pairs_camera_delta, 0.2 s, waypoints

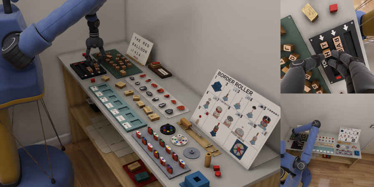R -291 -205 2281, -2 86 50, -100 1 -6, 13, tips 0 -19 176, 15 20 179, -15 14 176. Base. Camera 1065, 0 -85 -52

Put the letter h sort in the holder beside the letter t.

position x=+1 y=+5 z=+4 rotation rx=-0.2 ry=+0.0 rz=-0.1 grip=-13 thumb thumb_x=+0 thumb_y=+5 thumb_z=-2 index index_x=+0 index_y=-10 index_z=-3 middle middle_x=+0 middle_y=+0 middle_z=+0 | base forward=+0 left=+0 turn_left=+0.0
